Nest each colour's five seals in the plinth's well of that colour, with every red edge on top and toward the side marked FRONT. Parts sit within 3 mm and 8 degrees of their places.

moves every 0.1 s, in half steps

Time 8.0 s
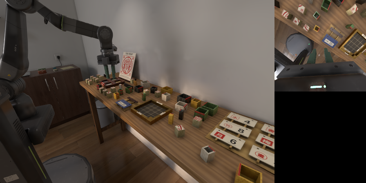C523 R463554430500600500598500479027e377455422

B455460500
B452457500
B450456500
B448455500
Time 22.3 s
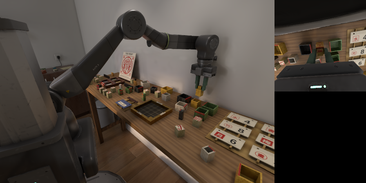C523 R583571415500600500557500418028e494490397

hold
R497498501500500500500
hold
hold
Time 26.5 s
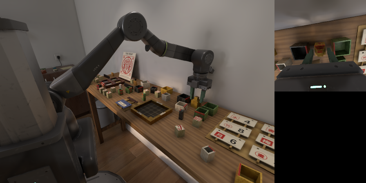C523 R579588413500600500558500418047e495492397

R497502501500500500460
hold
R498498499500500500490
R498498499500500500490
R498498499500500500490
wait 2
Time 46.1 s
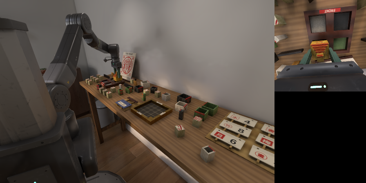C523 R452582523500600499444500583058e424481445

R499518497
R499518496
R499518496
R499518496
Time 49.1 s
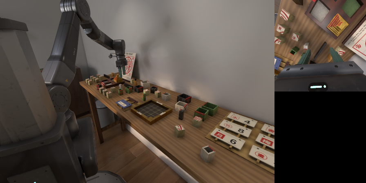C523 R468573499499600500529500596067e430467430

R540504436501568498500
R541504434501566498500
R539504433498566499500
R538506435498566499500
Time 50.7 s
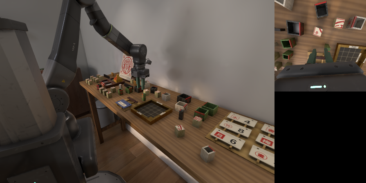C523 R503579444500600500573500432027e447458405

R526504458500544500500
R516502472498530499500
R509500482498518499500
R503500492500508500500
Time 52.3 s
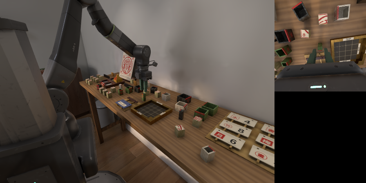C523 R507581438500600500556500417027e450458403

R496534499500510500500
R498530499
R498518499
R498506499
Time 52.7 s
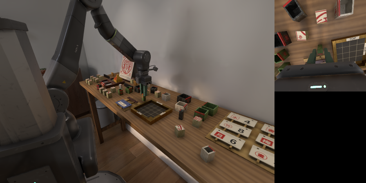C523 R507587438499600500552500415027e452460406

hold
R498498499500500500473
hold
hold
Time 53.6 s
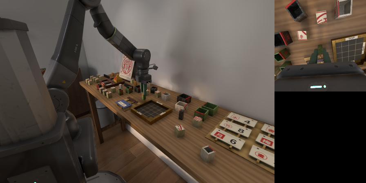C523 R506583438500600500552500415017e451459405

R481424510501482498500
R464426523500464500500
R449452535500450500500
R441482540500442500500
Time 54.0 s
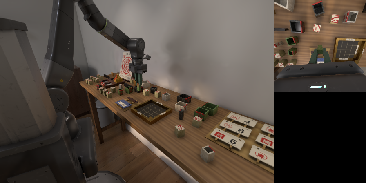C523 R498571444500600500575500434017e442454400

R438498542499438502500
R438498542499436502500
R439500540500436500500
R437500539502438501500
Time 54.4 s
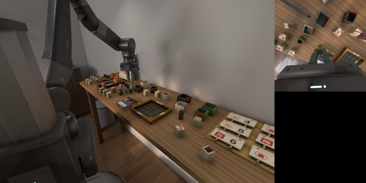C523 R485571453500600499597500476017e435453402

R436498541502438501500
R438498542500438500500
R439500540500438500500
R440500538500440500500
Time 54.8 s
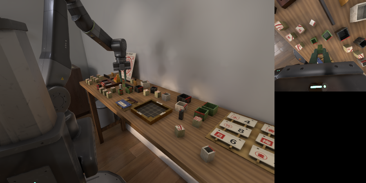C523 R471571463500600499597500523017e430453405

R448498532502448501500
R461498526501458503500
R473498516499472502500
R482498508500484500500
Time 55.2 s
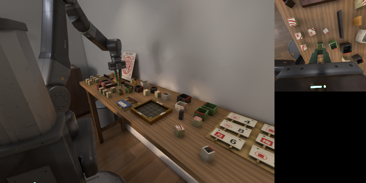C523 R464571468500600499587501549017e426453407

R490498503
R496498501500498500500
hold
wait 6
R499498496
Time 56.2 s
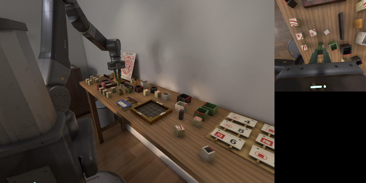C523 R463571468500600499586501551017e426453407

hold
hold
hold
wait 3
R507512487
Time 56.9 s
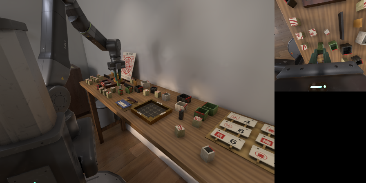C523 R463571468500600499586501551017e426453407

R513526477
R509526480500502500500
R503520491
R499520496
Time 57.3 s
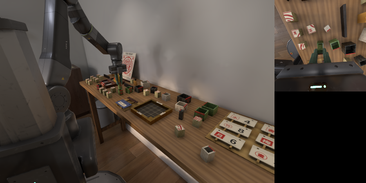C523 R465577465500600499586501550017e428454409

R499524497
R499532497
R498538499
R499538497
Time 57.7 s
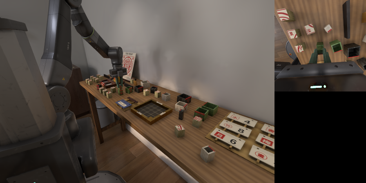C523 R465583465500600499586500550017e429456413

R499532497
R499526497
R498522499
R498520499
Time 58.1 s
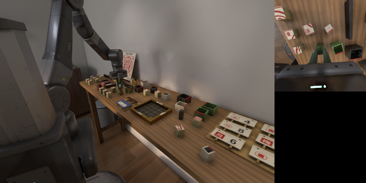C523 R465586465500600500586500550018e430458415

R498520499500500500500
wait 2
R499508497
R499500497500500500520
R499498497
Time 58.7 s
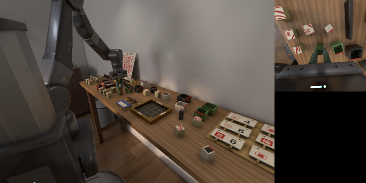C523 R465586465500600500586500550017e430458415

hold
hold
R498496499
hold
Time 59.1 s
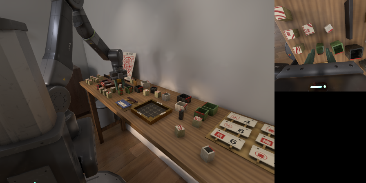C523 R465586465500600500586500550037e430457415

R498500499
R499510497
R499516497
R499512497
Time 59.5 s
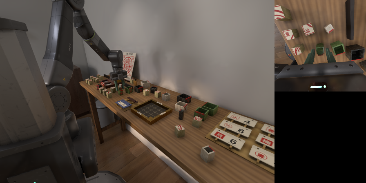C523 R465587465500600500586500550037e430458416

hold
hold
R498498499500500500463
hold
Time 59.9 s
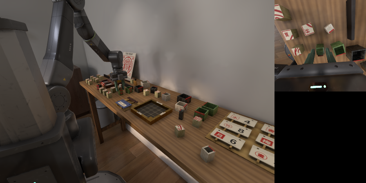C523 R465588465500600500586500550037e430458416

hold
hold
hold
hold
R499468497
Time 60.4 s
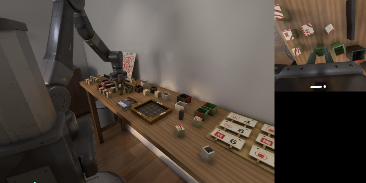C523 R465588465500600500586500550028e430459416

R502438501500498500500
R514422514500488500500
R529426527500476500500
R540452538500468500500
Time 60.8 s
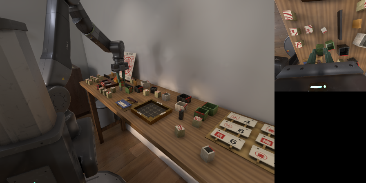C523 R470572469500600500579500561028e429455410

R543484541500466500500
R535500534500474500500
R520500520500482500500
R508498507
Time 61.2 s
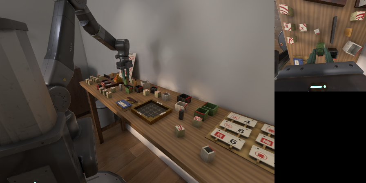C523 R476572475500600499568501573028e433458414

hold
hold
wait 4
R511512487
R523524478
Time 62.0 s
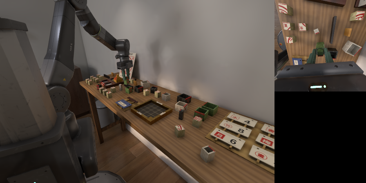C523 R477573475500600499567501574028e434459415

R518526481
R505520491
R499520496
R499524497
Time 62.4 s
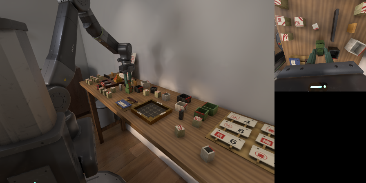C523 R480578472500600499567501574028e436460417

R498532499
R498538499
R498538499
R499532497
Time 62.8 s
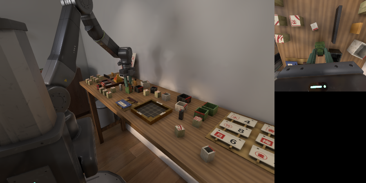C523 R480585472500600499567501574028e438463420

R497528497
R497524497
R496520499500500500500
hold
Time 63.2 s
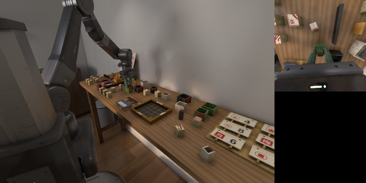C523 R480587472500600500567500574028e438463421

hold
R497508497
R497498497500500500520
R497496497
hold
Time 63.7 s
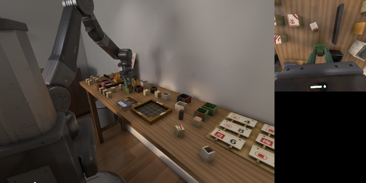C523 R480587472500600500567500574028e438463421

hold
hold
hold
R500500500
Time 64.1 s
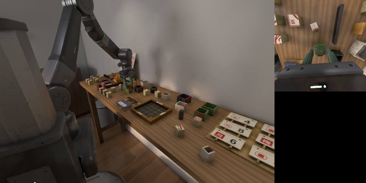C523 R480586472500600500567500574048e438463421

R501506498
R499510497
R499506497
hold
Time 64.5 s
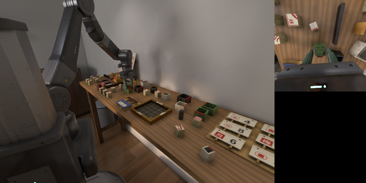C523 R480588472500600500567500574048e438464421

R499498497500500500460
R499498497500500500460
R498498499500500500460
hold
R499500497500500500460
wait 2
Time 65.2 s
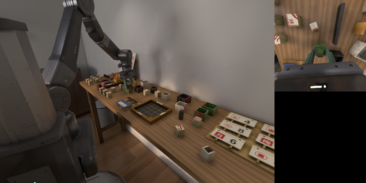C523 R480588472500600500567500574038e438464421

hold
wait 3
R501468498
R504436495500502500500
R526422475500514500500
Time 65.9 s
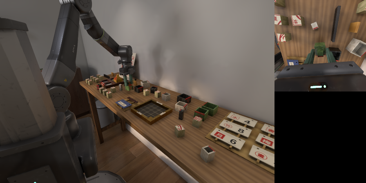C523 R481579471500600500569500573039e437461418

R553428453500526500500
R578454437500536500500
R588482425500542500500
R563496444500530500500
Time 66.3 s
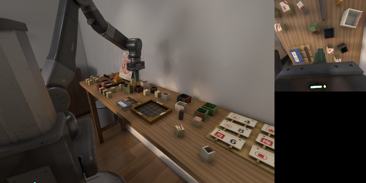C523 R496571459499600500584500554000e442457408

R523498476
hold
hold
R480504514500492500540
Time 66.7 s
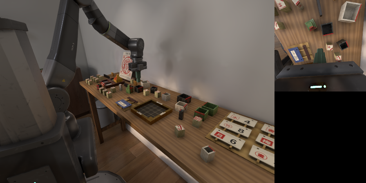C523 R499571457500600500586500550000e443457407

R461510531500482500540
R443516547500472500540
R434520555500468500540
R439518551501472498540
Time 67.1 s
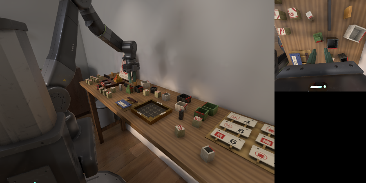C523 R486575467500600500574500567038e439458412

R452512538501476498520
R466508524502484501500
R479504516502490501500
R489500507
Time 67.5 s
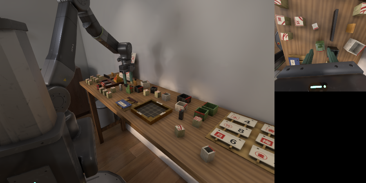C523 R480577472500600500567500575047e436460416

hold
hold
hold
hold
R504512495500496500500
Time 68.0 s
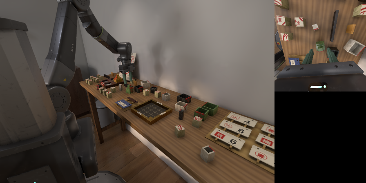C523 R480577473500600500566500575047e436459416

R510526491500494500500
R507532492
R501532498500498500500
R498534499
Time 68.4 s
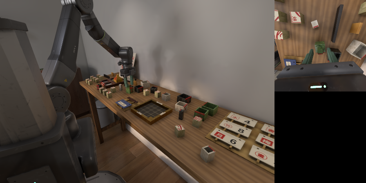C523 R481585472500600500564500577047e438462419

R498534499
R499520497
hold
hold
R499498497500500500460
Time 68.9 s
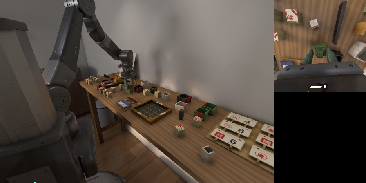C523 R481588472500600500564500577047e439464421

R499498497500500500460
R498498499500500500460
hold
R501498498500500500462
hold
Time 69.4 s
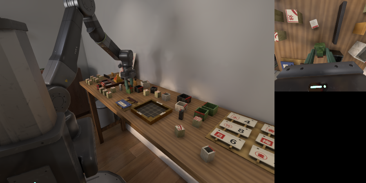C523 R481588472500600500564500577038e439464422

hold
R498498499
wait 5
R499468497
R504436495500502500500
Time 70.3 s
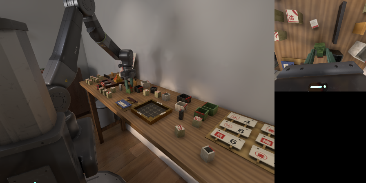C523 R481586472500600500564501577038e439463420

R526424475500514500500
R553430453500528500500
R577454434500538500500
R589480424500542500500
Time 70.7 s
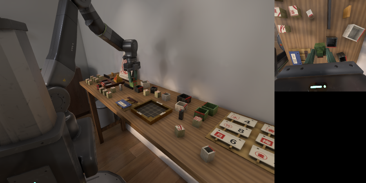C523 R492572463499600500577500564038e440458410

R592494420501546498500
R592498420501546498500
R592498422498546499500
R592498422498546499500
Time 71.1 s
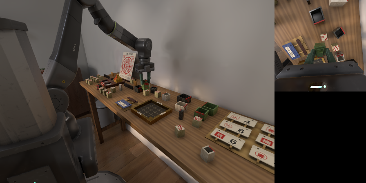C523 R512572446499600500594500534038e450459404

R592498420500546500500
R592498420501546498500
R592498422498546499500
R592498422498546499500
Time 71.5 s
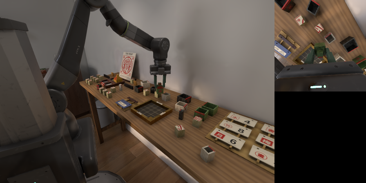C523 R533572428499600500600501499038e462462399

R592500422500546500500
R592498422501546498500
R592498422499546497500
R592498422498546499500
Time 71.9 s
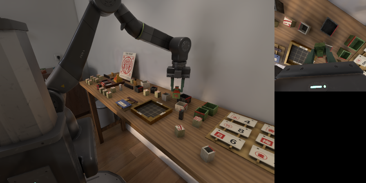C523 R551572413500600500595501468038e474468393

R591498424500544500500
R588498425501544498500
R574498435499538497500
R558498451498530499500
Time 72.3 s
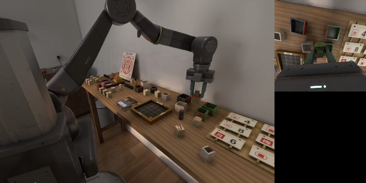C523 R573572395500600500577500436038e487477386

R539498469500520500500
R522498480500512500500
R508496490
hold
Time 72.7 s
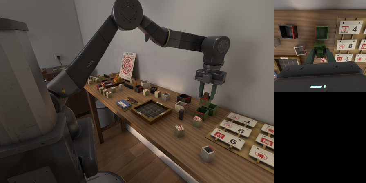C523 R579572390499600500570501428038e492482384

hold
hold
hold
R499498504
R498498506
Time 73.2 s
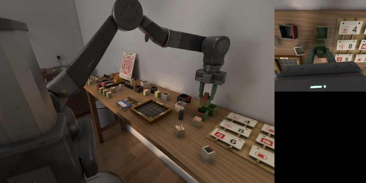C523 R579572390499600500570500428038e492482384

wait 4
R497496501
hold
hold
hold
R483512488501502498500
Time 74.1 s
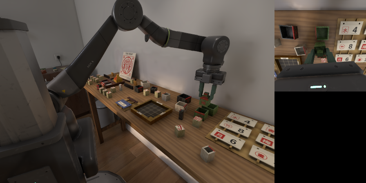C523 R579572391499600500570500428038e492482385

R470524477
R475524480500502500500
R489520494
R496522501
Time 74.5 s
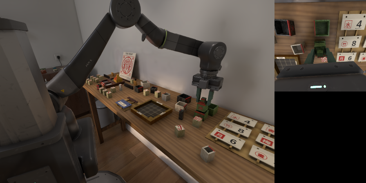C523 R575577387500600500569500427038e491480383

R497522501
R497528501
R497540501
R497544501
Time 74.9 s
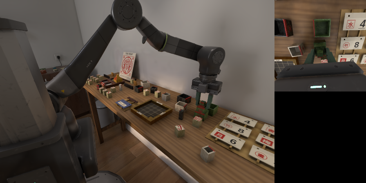C523 R575581387500600500569500427038e492482383

R497540501
R497534501
R497530501
hold
